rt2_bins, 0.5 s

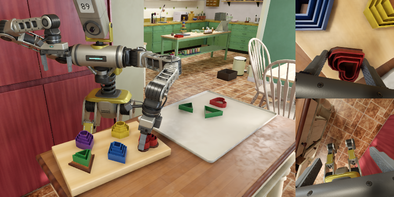R 324 -107 252, 0 0 -100, 0 -100 0, 110. L 552 345 57, -2 -18 -98, -99 10 0, 75. Base. Camera 1269 465 546, -91 -14 -40, -15 99 1

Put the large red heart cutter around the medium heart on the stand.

0 128 128 128 128 128 128 0 128 128 147 128 128 128 81 128 128 128
